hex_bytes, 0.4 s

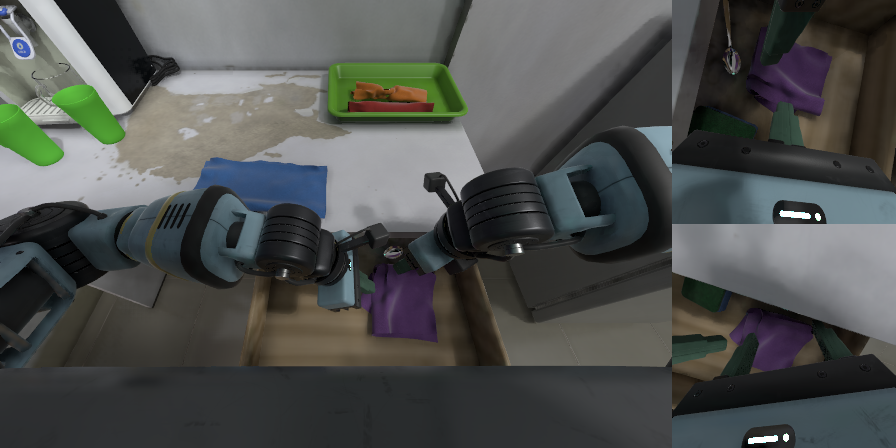R 152 408 189, -11 97 20, 86 -1 50, 76. L 57 430 139, 54 84 0, 0 0 -100, 0. Base. Head 0 57. Camera 501, 0 84 54, 100 0 0

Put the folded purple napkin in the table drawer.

82980B82F76384AA634ED7BC8188478007E4803F77800800800800800
